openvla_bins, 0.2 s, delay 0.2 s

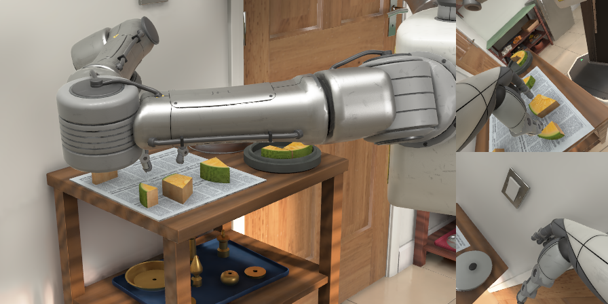R 29 -365 1711, 1 95 32, -91 -12 40, 104, tips 9 -10 133, 25 112 135, 7 113 135, -11 113 131. L -116 15 1388, 2 94 33, -79 22 -57, 33, tips 13 -17 134, 16 -85 136, 7 -47 80, -11 -44 71. Camera 546, -1 -94 -33

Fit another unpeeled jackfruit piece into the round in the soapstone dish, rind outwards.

128 128 128 128 128 128 255 128 128 128 128 128 128 128 128 128 128 128 128 124 132 127 128 124 126 81 128 128 128 128 128 128 128 128 128 128 128 128
